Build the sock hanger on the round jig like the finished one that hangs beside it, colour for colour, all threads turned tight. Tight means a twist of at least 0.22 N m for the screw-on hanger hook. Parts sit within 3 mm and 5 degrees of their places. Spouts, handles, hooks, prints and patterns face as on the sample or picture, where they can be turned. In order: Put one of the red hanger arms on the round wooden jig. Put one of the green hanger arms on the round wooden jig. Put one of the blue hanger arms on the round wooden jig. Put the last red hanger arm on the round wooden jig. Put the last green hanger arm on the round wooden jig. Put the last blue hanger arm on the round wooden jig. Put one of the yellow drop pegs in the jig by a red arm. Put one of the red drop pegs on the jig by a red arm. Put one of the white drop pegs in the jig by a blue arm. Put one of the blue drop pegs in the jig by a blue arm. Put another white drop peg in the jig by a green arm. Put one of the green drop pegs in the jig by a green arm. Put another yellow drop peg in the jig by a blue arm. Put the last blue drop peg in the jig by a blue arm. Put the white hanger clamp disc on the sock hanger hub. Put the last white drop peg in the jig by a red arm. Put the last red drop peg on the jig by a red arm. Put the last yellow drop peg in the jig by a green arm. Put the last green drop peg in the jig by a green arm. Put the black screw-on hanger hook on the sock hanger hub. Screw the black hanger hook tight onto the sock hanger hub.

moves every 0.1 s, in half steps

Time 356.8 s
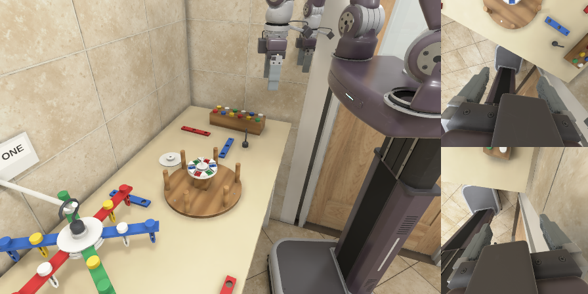C534 R590589539500600500504500600094e598467513 L536569438500600500503500600094e575464406

R501498498 L501498498
R493512487500496500500
R481532472500488500500
R466558453500476500500
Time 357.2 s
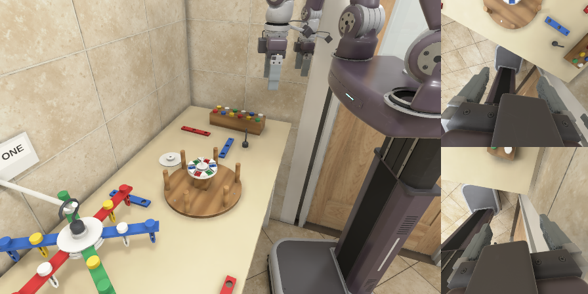C534 R588592536500600500500500600094e596469514 L536569438500600500503500600094e575464406

R452580437500464500500
R453580435500464500500e431566516 Le500498500
R462562447500474500500e443556506
R479534467502486501500e461534505
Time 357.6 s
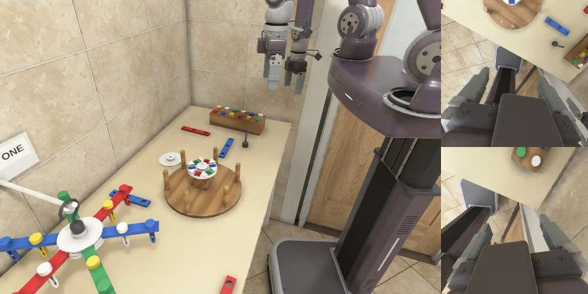C534 R578609524501600500476500597094e582481518 L536569438500600500503500600094e575464406

R494512486502494501500
L504498497
hold
hold
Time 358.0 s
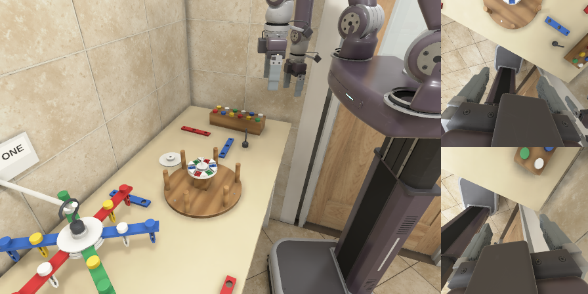C534 R577610523500600500475500597094e580483519 L536569438500600500503500600094e575464406

hold
R502498496
hold
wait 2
R502502496 L504504497
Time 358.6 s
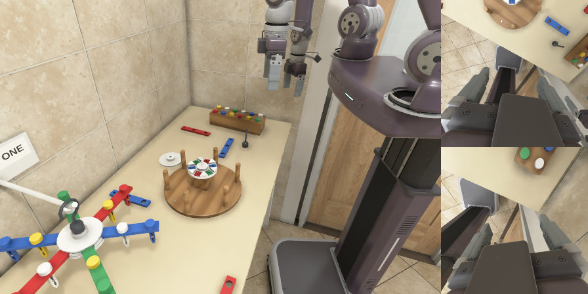C534 R577610523500600500475500597094e580483519 L536569438500600500503500600094e575464406

R501516498e500518500 L502518496e500518500
R501532498e502534501 L501534498e500536500
R501546498e501546503 L501546498e500546500
R501552498e497552505 L501550498e496548503
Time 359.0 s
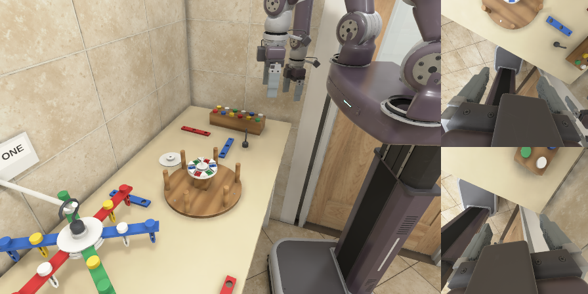C534 R577617523500600500475500597094e580489519 L536576438500600500503500600094e575470407

R503548499e498550504 L502548496e499548502
R503542499e502544501 L501544498e500546500
R502534496e505538496 L503536499e504542497
R502522496e506524492 L504522497e506532497
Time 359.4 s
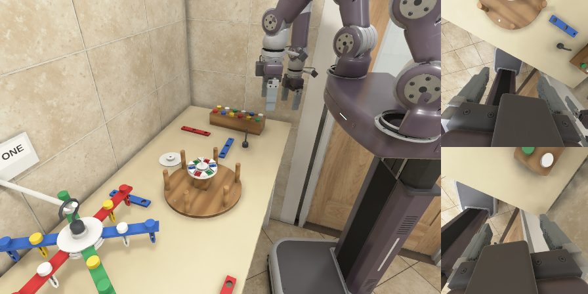C534 R577627523500600500475500597094e580499519 L536586438500600500503500600094e574480407

hold
hold
hold
hold
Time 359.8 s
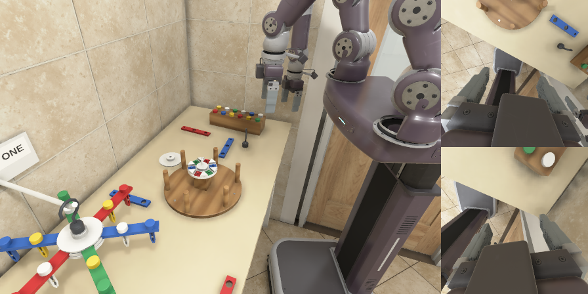C534 R578628523500600500475500597094e580500519 L536587438500600500503500600094e575481406

L501500498
B502501500
B509504500
B520509501
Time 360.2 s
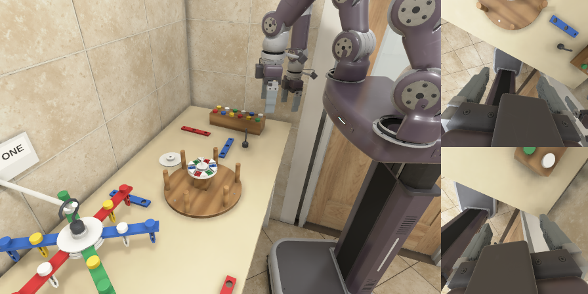C534 R577628522500600500475500597094e579501518 L535586438499600500503500600094e574481406

B532515502
B541520502
B549524502
B555526503
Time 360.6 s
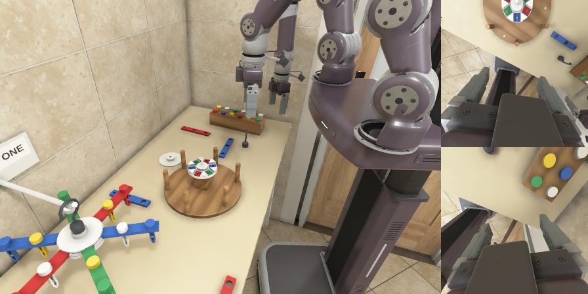C534 R559628514500600500474500597094e561500510 L518587430500600500502500600094e557482398

B558527503
B559528503
B558528503
B555526503
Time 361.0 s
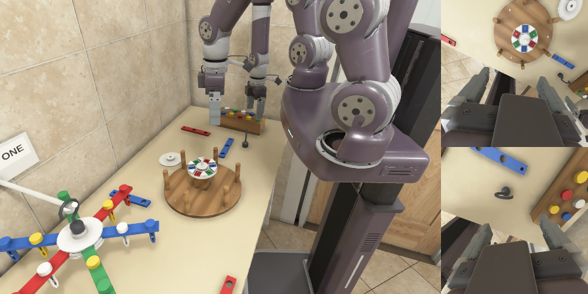C534 R533628503500600500473500596094e535501499 L492587418500600500501500600094e532482386

B549523503
B541519502
B532515502
B521510501
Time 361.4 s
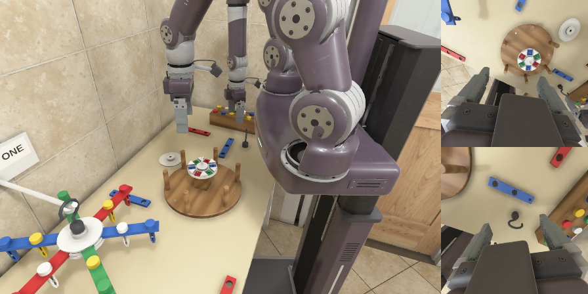C534 R515628495500600500473500596094e517500490 L475587409500600501501499600094e514481378

B510505501
hold
hold
hold
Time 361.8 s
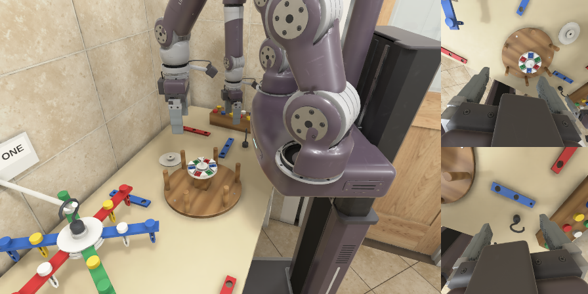C534 R512628493500600500473500596094e514500489 L472586408500600500501500600094e512481376

hold
hold
hold
hold
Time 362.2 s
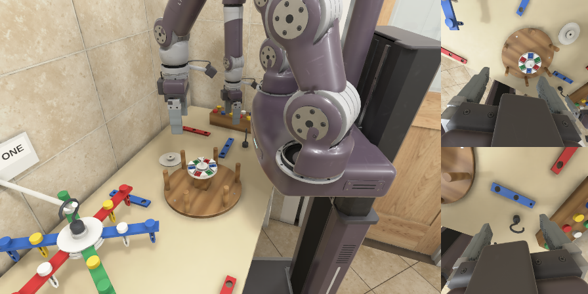C534 R511628493500600500472500596094e514501489 L471587407500600500501500600094e511482376

hold
L510514480500508500500
L516532456500518500460
L523552429500532500460
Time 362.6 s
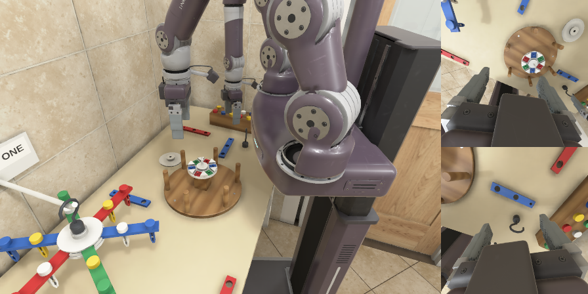C534 R511628493500600500473500596094e514501489 L473590404500600500507500600086e511482376

L532568408500546500460
L536578399500558500500
L537580398500568500500
L537578398500576500500
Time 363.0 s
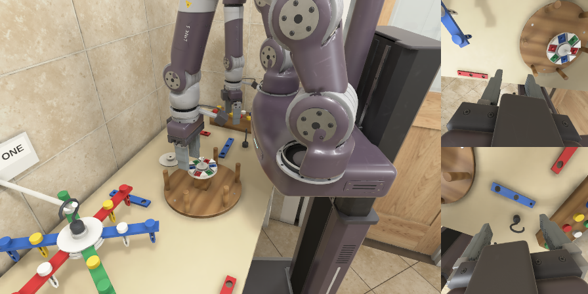C534 R511628493500600500473500596094e514501489 L479606383500600501546499589046e504485371

L536578399500580500500
L535576401500578500500
L536576404500578500500
L535576406502578501500
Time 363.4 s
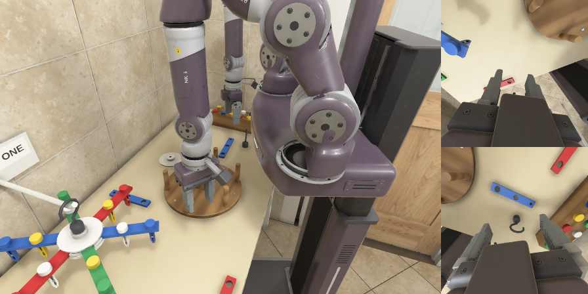C534 R511628493500600500473500596094e514501489 L487623363501600501587499549046e490497361

L533576402501580503500
L536578399499578502500
L536580399499574502500
L533580400499564502500
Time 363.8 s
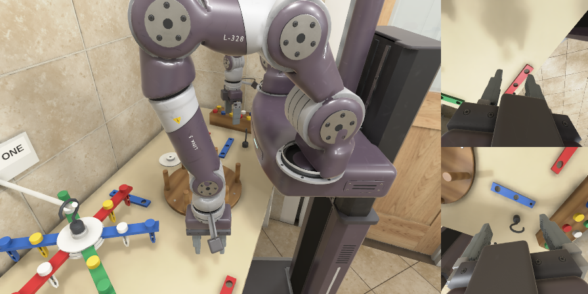C534 R511628493500600500473500596094e514501489 L494640342500600502600500494046e482515338

L534578403497556501500e504588369
L528562420497540501500
L520544443497526501500
L509524469496514503500
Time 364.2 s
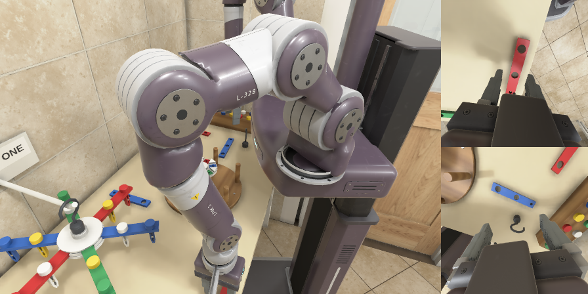C534 R511628493500600500473500596094e514501489 L499653326501600502594500466046e485529315

L504508488
hold
hold
L498522499500498500500
